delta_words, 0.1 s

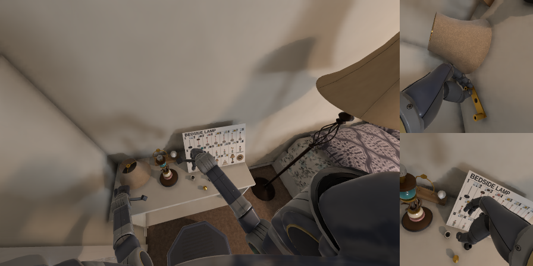R -38 678 351, -21 98 -1, -5 0 100, 58, tips 15 10 124, 24 83 126, 6 83 125, -10 40 66, -22 40 59. L -454 878 219, -36 93 -12, 31 0 -95, 2, tips 15 -37 124, 23 -51 125, 6 -57 126, -10 -41 57, -21 -40 52. Base. Camera 902, 0 77 64, 100 0 0

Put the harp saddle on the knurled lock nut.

R near 1 close 1t500500500i500500500m500500500r500500499l500500499 L right 1 tipaway 0 close 2t501492497i499502499m500506497r500500500l500500500 B500500500
